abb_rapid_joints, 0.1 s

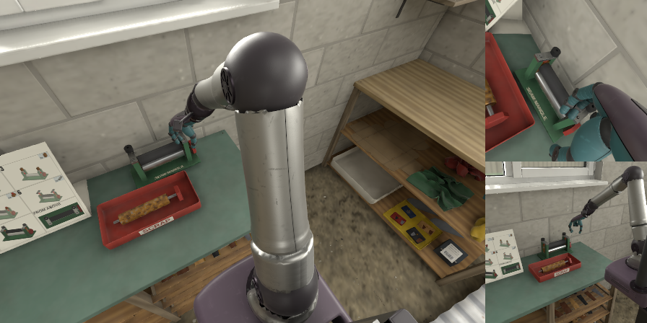R joints 9 27 4 99 39 33 -68, 580 27 235, -4 -1 -100, 84 54 -4, 46, tips 15 17 124, 24 77 125, 6 77 125, -10 40 66, -22 38 59. Torso joints 763. Base. Camera 9 117 803, 55 -30 -78, -47 -88 0
MoveAbsJ [9.1,26.9,4.1,98.8,38.7,32.5,-67.8], vmax, fine, tool0;
g_MoveTo 45.6;
Set_thumb [15.0,16.7,124.4];
Set_index [24.0,77.0,125.0];
Set_middle [5.8,77.5,125.1];
Set_ring [-9.8,40.4,65.8];
Set_little [-21.6,38.4,59.0];
Set_torso [763.0];
Set_base [0.0,0.0,0.0];

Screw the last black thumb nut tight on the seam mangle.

MoveAbsJ [13.3,27.2,6.0,97.8,39.3,37.9,-74.2], vmax, fine, tool0;
g_MoveTo 45.7;
Set_thumb [14.4,16.1,124.5];
Set_middle [5.9,77.3,125.0];
Set_ring [-9.8,40.4,65.7];
Set_little [-21.4,38.4,58.9];
Set_base [0.0,-0.1,0.0];
